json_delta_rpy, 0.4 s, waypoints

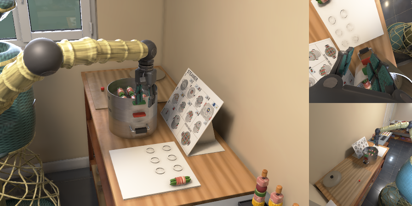R 725 -187 250, 0 1 -100, -86 51 1, 48. Base. Camera 598 -1535 927, 11 88 -45, 99 -11 3

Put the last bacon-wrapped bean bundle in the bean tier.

{"arm": {"position": {"x": 57.2, "y": -133.1, "z": -43.4}, "rotation": {"roll": -0.2, "pitch": -0.1, "yaw": -22.6}}}
